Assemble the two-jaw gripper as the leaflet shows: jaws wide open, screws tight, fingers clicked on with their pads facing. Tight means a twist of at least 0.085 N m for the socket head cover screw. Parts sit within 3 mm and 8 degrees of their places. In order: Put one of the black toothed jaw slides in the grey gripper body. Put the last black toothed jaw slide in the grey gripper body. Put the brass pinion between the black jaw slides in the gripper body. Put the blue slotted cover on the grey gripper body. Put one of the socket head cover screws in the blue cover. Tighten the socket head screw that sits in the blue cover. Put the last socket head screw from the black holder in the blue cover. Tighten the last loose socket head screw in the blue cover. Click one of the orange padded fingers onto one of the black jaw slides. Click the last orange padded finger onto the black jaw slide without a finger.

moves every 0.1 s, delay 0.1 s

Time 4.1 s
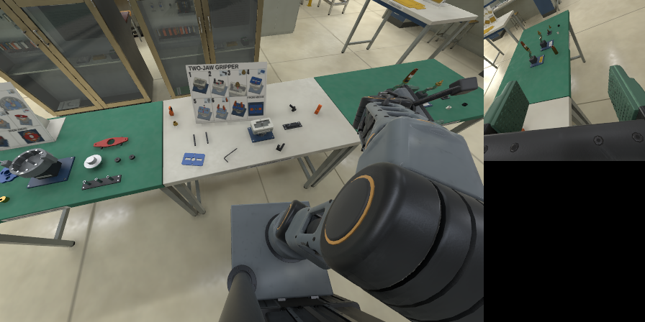C559 R620575334592521533528523407094e531534251

hold
B504500504
B513500516
B525501532
R499501503 B537502548
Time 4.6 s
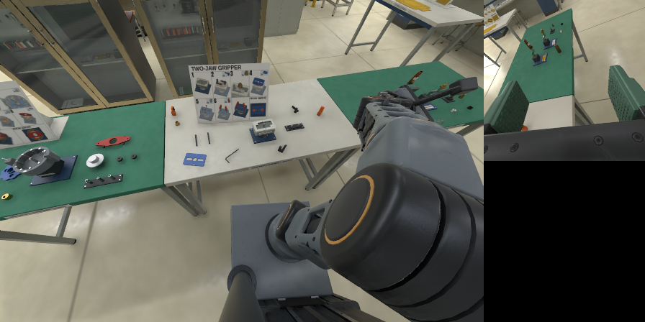C559 R620575334592521533529523407094e531534252

B546502558
R499500502 B552503565
B556504570
B557504571
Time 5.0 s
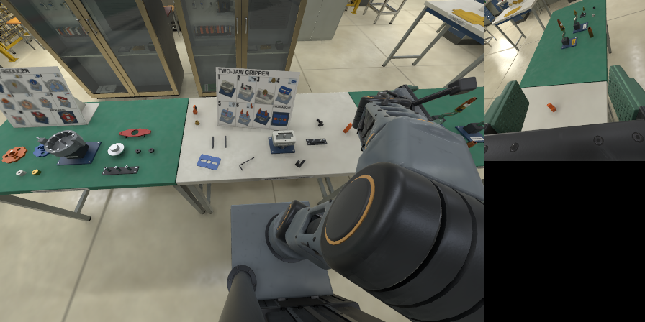C559 R620575334592521533528523407094e531534252

B555503566
B549503559
B541502550
B530501536
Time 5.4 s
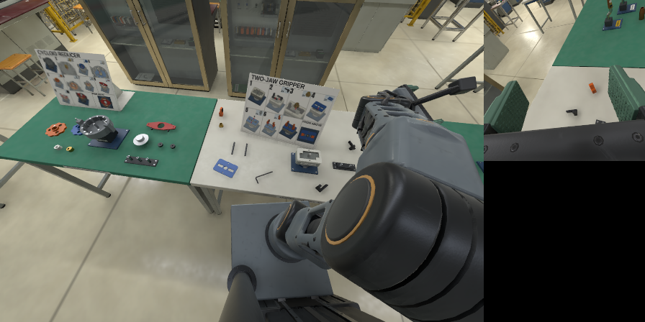C559 R620575334592521533528523407094e532534251

B517501520
R501500497
hold
hold
